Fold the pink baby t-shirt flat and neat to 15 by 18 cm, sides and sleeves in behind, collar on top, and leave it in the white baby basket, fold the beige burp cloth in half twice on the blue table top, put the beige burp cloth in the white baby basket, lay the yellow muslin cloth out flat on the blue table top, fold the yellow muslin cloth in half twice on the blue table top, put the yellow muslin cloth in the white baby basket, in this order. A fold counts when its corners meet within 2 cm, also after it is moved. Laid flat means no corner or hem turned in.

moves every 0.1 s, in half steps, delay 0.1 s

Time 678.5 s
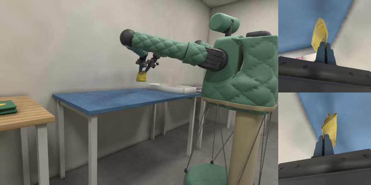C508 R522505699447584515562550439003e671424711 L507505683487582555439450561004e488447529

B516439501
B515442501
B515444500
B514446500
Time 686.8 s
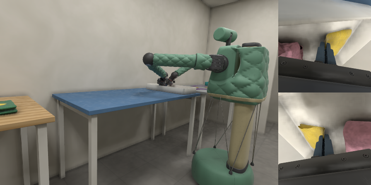C508 R582556763443579522557557441003e717453792 L567556748484578561443442558004e525475605

hold
R500496500500500500510 L500496500500500500510
R498494501 L498494501500500500509
R496494502 L498494501
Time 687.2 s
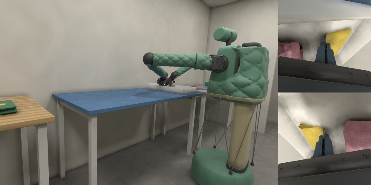C508 R582556763443579521557557441013e717453792 L567556748484578561443442559011e525475605

R496494502500500500505 L498494501500500500505
R498494501 L496494502
R498494501 L498494501
R501494497 L502494499
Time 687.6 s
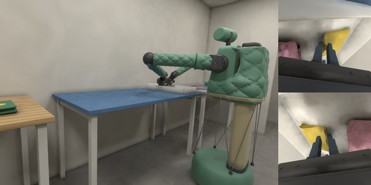C508 R581555764443579521557557441018e717452792 L566555749484578561443442559019e525474605

R504496494 L506496495
R509496491 L509496491
R511496490500500500504 L508496489500500500504
R508494489 L508496489
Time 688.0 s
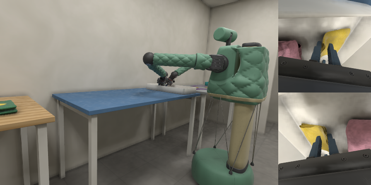C508 R582555763443579521557557441018e718452792 L567555748484578561443442559023e525474605

R508494489500500500505 L510496489
R510494489 L510494489
R510494489 L508492489
R507494492 L506494490
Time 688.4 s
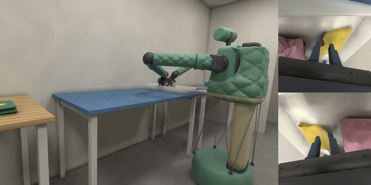C508 R584554761443579521557557441023e719452793 L569554746484578561443442559023e525474603

R505494496 L506494493
R503496496 L503496496
hold
hold
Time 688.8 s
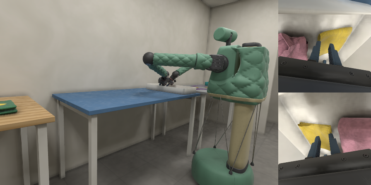C508 R584554760443579521557557441023e720452793 L569554745484578561443442559023e525474603

hold
R503486496500500500503 L501486497500500500504
R502474495500500500508 L503474496500500500509e503486505
R502462495e495478494 L505462496e500478504
R505456496500500500505e495472494 L504454494500500500504e503480501
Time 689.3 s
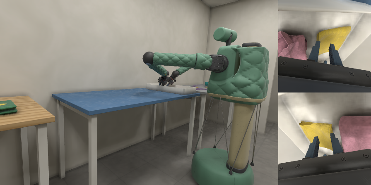C508 R584550760443579521557557441031e721449792 L570550745484578561443442559032e525471603

R506450493 L505450491e502478499
R509454491502500499506 L506454490500500500506e501482497
R515450489 L511450486e501478493
R520448486500500500507 L514448478500500500507e501474488
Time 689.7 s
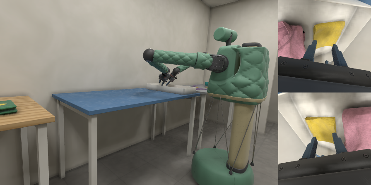C508 R586540759443579522557558442042e724442791 L571540743484578561443443559042e525465600

R527446483 L516446473
R529444482500500500507 L517444470500500500507
R532448478e522476496 L519446466
R534448479500500500507e526472494 L520448464500500500507
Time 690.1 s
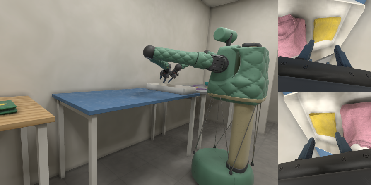C508 R592529755443579522557558442056e732436789 L574529737484578561443442559056e525458594

R536450478 L520450462
R540454477500500500509 L521454457500500500509
R550452474 L524452449
R561452471500500500508e549482492 L526452439499500498509e501478460
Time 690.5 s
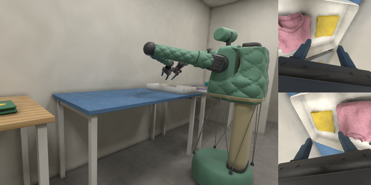C508 R602517750442579522557558442072e741431788 L579517727484578561443442558072e525453587

R570450466 L530450428e503474450
R572452466500500500507 L531454425500500500507e502480448
R569458469 L528460429e503484450
R562462473499500498503 L523464436e503490454
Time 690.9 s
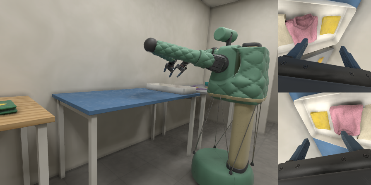C508 R618507743442579522557558442087e757427786 L586508711484577561443442558088e526447574

R546474480 L517472452
R529482486 L511482468
R514492493 L506492484
L502496495500500500503
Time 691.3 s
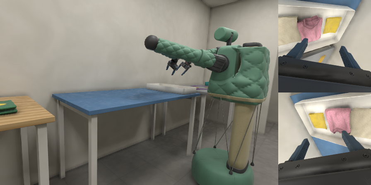C508 R625504740443579521557557441090e764427784 L588504704484578561443442558088e526446568

hold
R501496497
hold
hold
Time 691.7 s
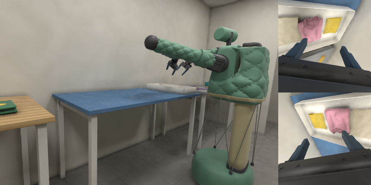C508 R625504740443579521557557441090e764427784 L588504704484578561443442558091e526446568

hold
hold
R499504503500500500497 L495496494
R498512505 L489494485
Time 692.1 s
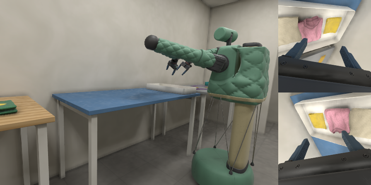C508 R625504741443579521557557441090e764427785 L588504704484578561443442558091e526446567

R494522512 L480492476
R493530517503500501487 L471490467
R492538520 L463488460e505512440
R489544523500500500492 L460486457e507512437
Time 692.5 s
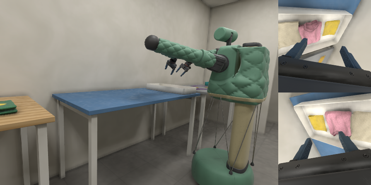C508 R623511744443579522557558442074e763432786 L582502697484578561443442558091e527448556

R489550528e483554521 L457486456e508514434
R490550529500500500492e487564524 L458488458e510516438
R490552531 L462488463
R490546529500500500494 L469490468
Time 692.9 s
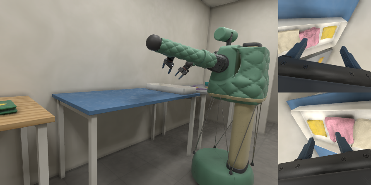C508 R620523751443579521557557441058e761442790 L573500688484578561443442558091e529451541

R491542522 L477492475
R493534519 L485494483
R496522515 L494496492
R500514509 L501496497
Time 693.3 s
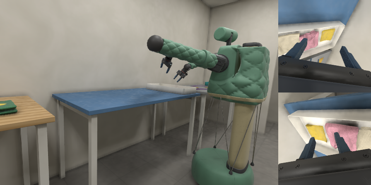C508 R618531756443579521558557441052e759447792 L569499685484578561443442558091e530453534

R500506504
hold
hold
hold
R505496491502498499497
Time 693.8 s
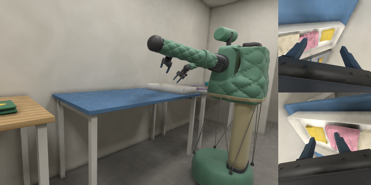C508 R618532757443579521558557442052e759448792 L569499685484578561443442558091e530453534

R508498485503496496494e484488499
R511498477503492492500
R514498469505488487495
R519500460506484484500e473492499
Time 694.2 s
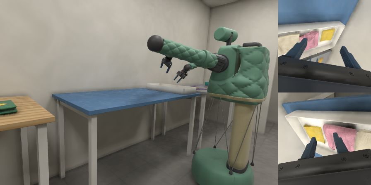C508 R620532752447582520564555446041e757444791 L569499685484578561443442558091e530453534

R520500453507482481494e474508506
R522500449506480480500e465496501
R523502447506478480495
R523502445506476480500
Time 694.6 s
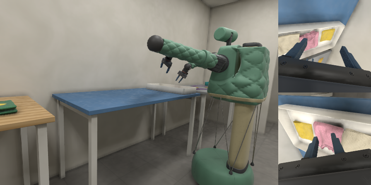C508 R624533743455588517577548458030e751442791 L569499685484578561443442558091e530453534

R523502445505476478495
R520502448503476479500
R518502454502476481496e454474491
R516506455503474483500e452474492
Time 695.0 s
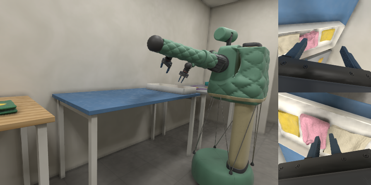C508 R628534730468594513591534477021e742435790 L569499685484578561443442558091e530453534

R515508457503474483495
R515514457502474481500
R514518456499472480496
R512522456499470480500
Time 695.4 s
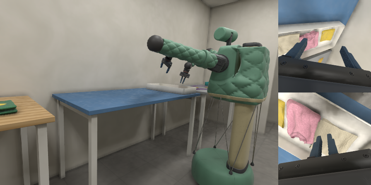C508 R631537720479597509598521497012e732431788 L569499684484578561443442558091e530453534

R513526458500470482497
R512528461499472483500
R511528464497472484500e446508495
R512528470497476488500e454510496
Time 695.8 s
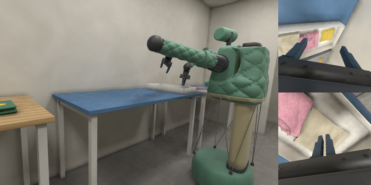C508 R633543713490599505598509517008e719431786 L568499684484578561443442558091e530453535

R510530475498480490500
R509532478496482491500
R508534480497484493492
R508536485497486495500
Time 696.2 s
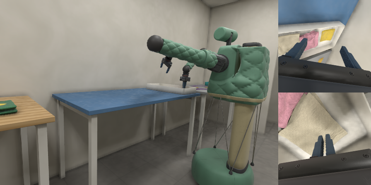C508 R635551707497600502594502533000e712435786 L569499684484578561443442558091e530453535

R507536488497490495500
R506526493498494496500
R503520496
R502514499e489510501
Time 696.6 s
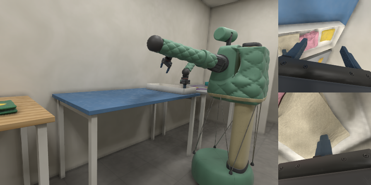C508 R635557705500600500593499538000e707440787 L568499685484578561443442558091e530453535

R504510500e490508498
R503506501
R502504499
hold
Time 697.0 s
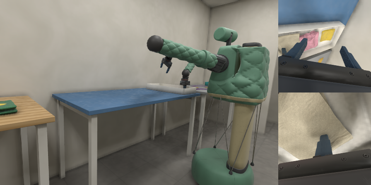C508 R636560705500600500593499538000e706440787 L569499684484578561443442558091e530453535

hold
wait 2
R504500498
R505500497
R508500494
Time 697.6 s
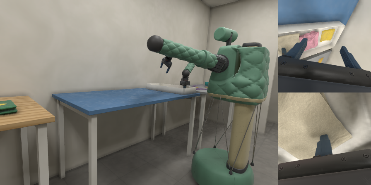C508 R636560705500600500593500538000e706440787 L569499684484578561443442558091e530453535

R509500491
R513500490
R515500489
R515500489
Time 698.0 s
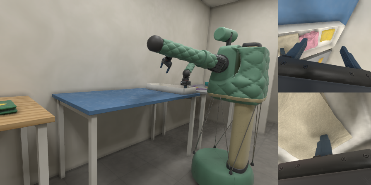C508 R638560703500600500593500538000e706441787 L569499684484578561443442558091e530453535

R515500489
R513498490
R513498490
R509500491
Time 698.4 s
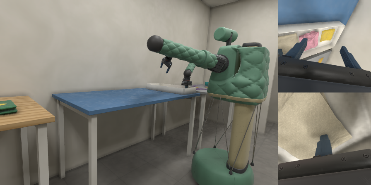C508 R640560701500600500593500538000e705441787 L569499684484578561443442558091e530453535

R506500495
hold
R504498498
R503488501
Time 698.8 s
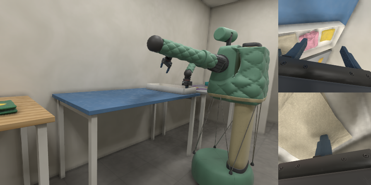C508 R640560700500600500593500538000e705441786 L569499684484578561443442558091e530453535

R503478501
R501470502e510482498
R498468505500500500510e512480497
R492474515500498500507e513488498
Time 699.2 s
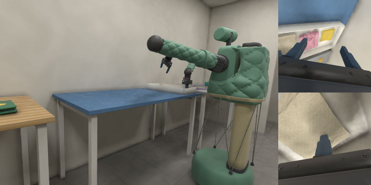C508 R640555701500600500593500538000e708437786 L569499684484578561443442558091e530453535

R485484525500498500514e515496504
R475486541e518502505
R470488554500498500522e524508509
R466490563e524506509
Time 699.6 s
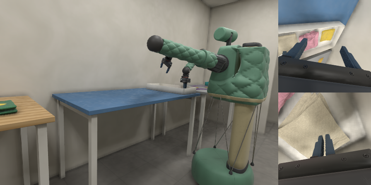C508 R634552709501600500592499539026e713436787 L568499685484578561443442558091e530453535

R465492566498498501510e518508505
R464492564
R470492554501498502504
R478494542
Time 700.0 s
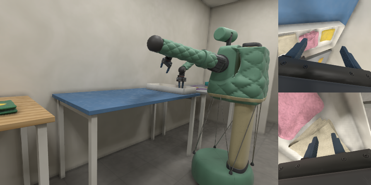C508 R626550724500600500591500541040e717437788 L569499684484578561443442558091e530453534

R487496528
R493498514
hold
hold
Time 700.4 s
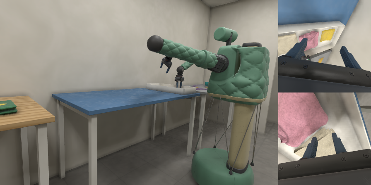C508 R624550727500600500591500541040e718438788 L569499684484578561443442558091e530453534

R503496501500498500500
hold
hold
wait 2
R503504496500506500503
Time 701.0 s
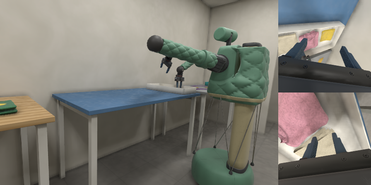C508 R624550727500600500591500542040e718438788 L569499685484578561443442558091e530453534

R503510496502514499506e481504498
R503516496502520499500e476504496
R502520495501522497506
R505522496501520497500
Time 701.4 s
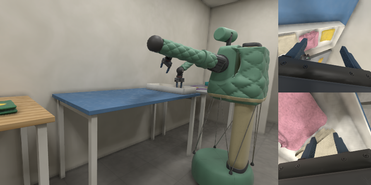C508 R624554726502600501596498529049e715438788 L568499684484578561443442558091e530453534

R503520496500516500500
R504516498500508500500e489526505
R504512498e496534511
R502510499e499538512
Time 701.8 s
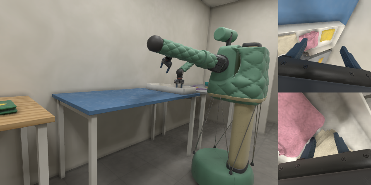C508 R624558725502600501598498522049e714442789 L569499685484578561443442558091e530453535

R503508501e498536510
R503508501e496526506
R502506499
R504504498
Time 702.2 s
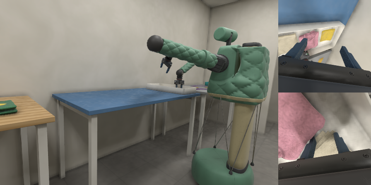C508 R624560725502600501597498522049e714447790 L569499684484578561443442558091e530453534

R504502498
hold
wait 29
R504502503500500500497
R504502503500500500504
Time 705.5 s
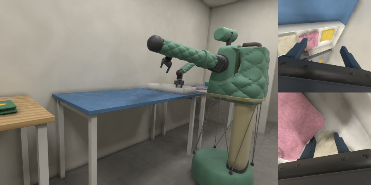C508 R624560726502600501597498522045e714447790 L569499684484578561443442558091e530453535

R504502505500498500500
R504502505501498502495
R504502505501498502500
R504502503500498500500
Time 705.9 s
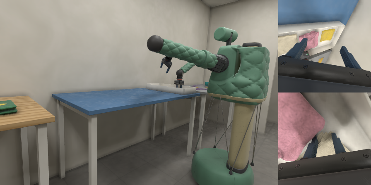C508 R624560726502600501597498523038e715447791 L569499684484578561443442558091e530453535

R502502504
hold
hold
R504502500
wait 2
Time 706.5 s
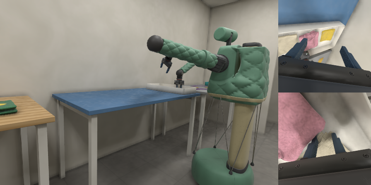C508 R624560727502600501597498524038e715447791 L569499684484578561443442558091e530453535

R504502500 L509502500497500499497
R507502497 L517508499497500499490
R509502496 L530516497495502498500
R510502493 L539522497491504495489
R508502494 L549530496488504494500e491490537
